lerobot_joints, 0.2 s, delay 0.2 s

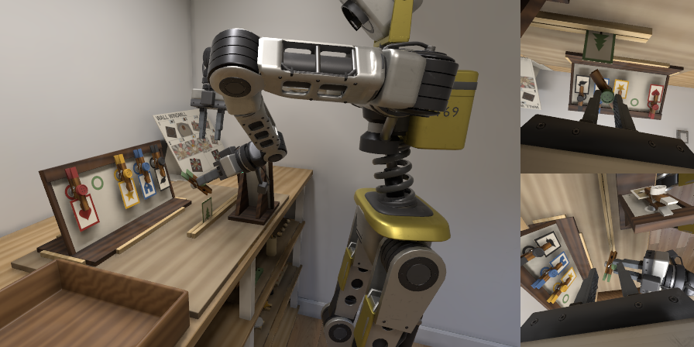R joints 91 36 -81 98 94 -87 -16, 467 -99 258, 7 20 -98, -98 20 -3, 34. L joints 97 9 -128 116 15 -75 -63, 465 -21 154, 84 -23 -50, 32 95 9, 23. Torso joints 483. Base. Camera 277 785 406, 5 -96 -27, -100 -6 2
{"right_j1.pos": 91.0, "right_j2.pos": 36.3, "right_j3.pos": -81.0, "right_j4.pos": 98.2, "right_j5.pos": 93.9, "right_j6.pos": -87.2, "right_j7.pos": -16.3, "right_grip.pos": 31, "left_j1.pos": 96.7, "left_j2.pos": 9.0, "left_j3.pos": -127.7, "left_j4.pos": 116.2, "left_j5.pos": 15.2, "left_j6.pos": -75.3, "left_j7.pos": -62.8, "left_grip.pos": 21, "t1.pos": 482.8, "forward.pos": 0.0, "left.pos": 0.0, "turn_left.pos": 0.0}

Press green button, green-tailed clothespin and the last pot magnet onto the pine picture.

{"right_j1.pos": 91.6, "right_j2.pos": 25.0, "right_j3.pos": -84.7, "right_j4.pos": 90.6, "right_j5.pos": 92.7, "right_j6.pos": -91.1, "right_j7.pos": -10.4, "right_grip.pos": 31, "left_j1.pos": 87.1, "left_j2.pos": 2.4, "left_j3.pos": -132.9, "left_j4.pos": 112.9, "left_j5.pos": -4.3, "left_j6.pos": -93.0, "left_j7.pos": -79.1, "left_grip.pos": 0, "t1.pos": 484.0, "forward.pos": 0.0, "left.pos": 0.0, "turn_left.pos": 0.0}
